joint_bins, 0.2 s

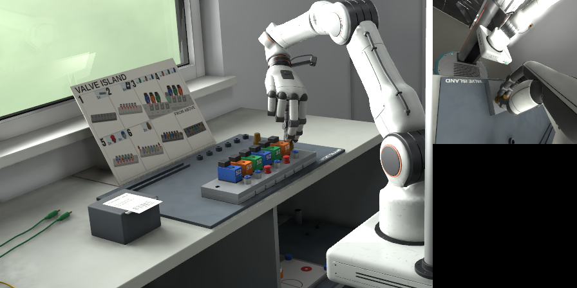R joints 29 34 74 -45 149 128, 505 -188 80, 2 19 -98, -77 63 11, 6, tips 19 51 176, 34 74 177, 9 82 179, -15 61 79, -31 59 72. Torso joints 403. Base. Camera -564 1422 656, 61 -74 -29, -78 -62 -8

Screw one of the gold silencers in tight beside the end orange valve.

128 128 128 128 128 128 0 126 118 131 129 130 129 129 136 132 128 128 128 128 128 128 128 128 128 128
